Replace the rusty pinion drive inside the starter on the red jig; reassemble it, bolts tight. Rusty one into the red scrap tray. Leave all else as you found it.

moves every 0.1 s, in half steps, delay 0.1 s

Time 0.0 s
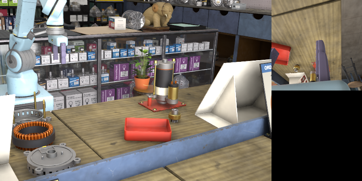C517 R423571576500600500447500585072e383492641

hold
R500494500
R500482500e500482500
R500464500e500464500
R500454500e498456501
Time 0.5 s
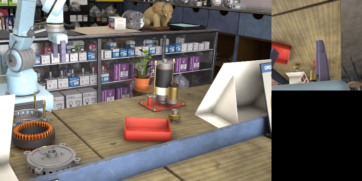C517 R423568576500600500447500585072e383491641

R500450500e498458501
R500452500e498458501
R500460500e500460500
R500464500e502460499
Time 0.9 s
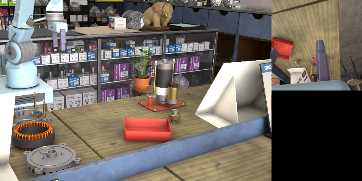C517 R423558576500600500447500585072e382482641

R500472500e503460498
R500486500e503474498
R500498500
hold
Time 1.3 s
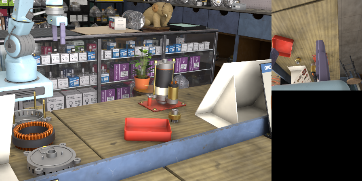C517 R423553576500600500447500585072e383474640

hold
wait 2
B500500499
R501500502 B500500498
R504500505500498500500 B501500496
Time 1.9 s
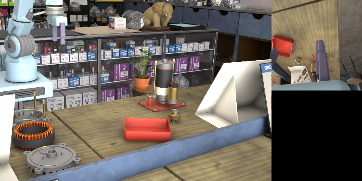C517 R423553576500600500447500585072e383474640

R505500506 B501500495
R506500505500496500500 B501500493
R508500507500496500500 B501500492
R507498509500496500500 B501500490
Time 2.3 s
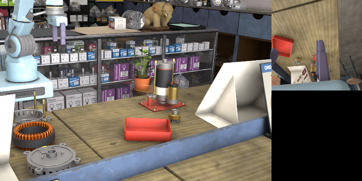C517 R424553576500600500447500585072e383474640

R509498511500496500500 B501500489
R509500511500496500500 B502500488
R511502511500494500500 B502500486
R514500515500494500500 B502500485
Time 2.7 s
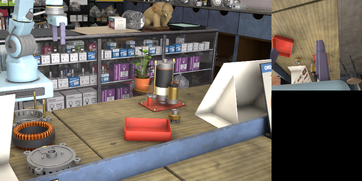C517 R424553576500600500447500585072e383474640

R511500514500494500500 B502500484
R512500516500492500500 B503500483
R516500518500492500500 B503501482
R518500517500492500500 B503501480
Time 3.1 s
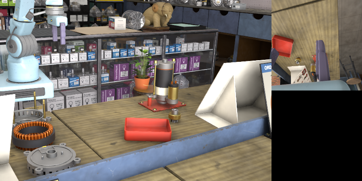C517 R423553576500600500447500585072e383473640

R516498518500492500500 B503500479
R518500517500492500500 B503500479
R518500519500492500500 B503500479
R516500521500492500500 B503501478
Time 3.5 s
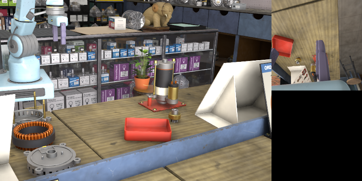C517 R424553576500600500447500585072e383473640

R518500519500490500500 B503501476
R519500521500490500500 B503500476
R520500520500490500500 B503501477
R520500522500490500500 B503501476
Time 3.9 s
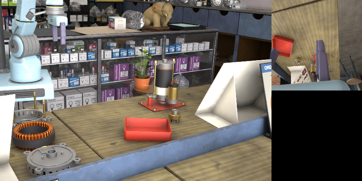C517 R424553576500600500447500585072e383473640

R520500522500490500500 B504501476
R521502517502490499500 B504501475
R519500521500490500500 B504501475
R519498521500490500500 B503501475
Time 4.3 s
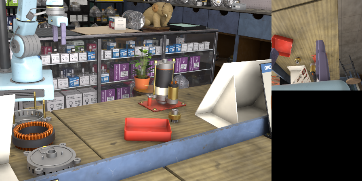C517 R424553576501600500446500584072e384473640

R520498520500490500500 B503501476
R520500520500492500500 B503501476
R520500520500492500500 B503501476
R519500518500490500500 B503501477
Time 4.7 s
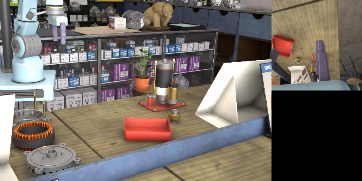C517 R424553576500600500447500585072e384472641

R519500518500490500500 B503502478
R519500518500492500500 B503502478
R516500518500492500500 B503501479
R518502514500492500500 B503501480
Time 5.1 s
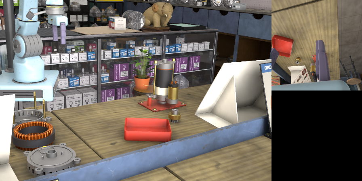C517 R424552576500600500447500585072e384472641

R517500515500492500500 B502501480
R515500516500492500500 B502501481
R514500512502494499500 B502501483
R514500512500494500500 B502501484
